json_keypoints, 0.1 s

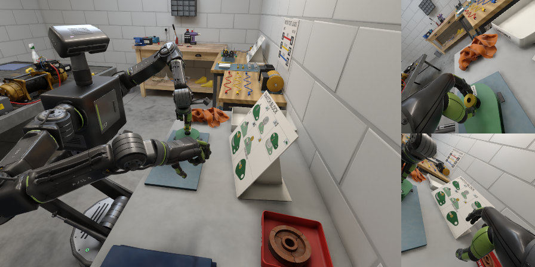R 521 -277 183, 32 31 -89, 62 65 45, 70, tips 15 5 125, 24 89 125, 6 89 125, -10 40 66, -21 39 59. L 416 128 82, 0 1 -100, 17 -98 -1, 26, tips 15 -25 124, 24 -66 125, 6 -67 125, -10 -43 56, -22 -42 51. Base. Camera 609 -768 575, -12 86 -50, 99 15 2
{"right": {"points": [482.4, -314.7, 289.8, 493.8, -305.8, 162.6, 548.9, -248.0, 203.0], "thumb": [15.2, 4.6, 124.7], "index": [23.9, 88.9, 125.5], "middle": [6.0, 89.4, 125.1], "ring": [-9.8, 40.4, 65.8], "little": [-21.5, 39.0, 59.4]}, "left": {"points": [415.4, 127.6, 202.4, 419.6, 105.7, 82.3, 411.5, 151.2, 82.6], "thumb": [14.9, -25.1, 124.3], "index": [23.9, -65.7, 125.2], "middle": [6.3, -66.9, 125.2], "ring": [-10.4, -42.5, 55.7], "little": [-22.0, -41.6, 51.1]}, "base": [0.0, 0.0, 0.000]}

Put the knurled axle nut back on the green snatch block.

{"right": {"points": [482.5, -314.6, 289.8, 493.8, -305.8, 162.4, 549.2, -247.8, 203.1], "thumb": [15.3, 4.3, 124.6], "index": [23.9, 89.1, 125.5], "middle": [5.9, 89.6, 125.1], "ring": [-9.9, 40.2, 65.7], "little": [-21.5, 39.1, 59.5]}, "left": {"points": [415.4, 127.1, 196.6, 418.3, 112.3, 76.5, 412.7, 143.5, 76.7], "thumb": [16.4, -41.1, 120.1], "index": [22.6, -58.8, 123.4], "middle": [6.1, -58.8, 122.4], "ring": [-10.2, -42.4, 55.8], "little": [-21.4, -41.1, 51.4]}}
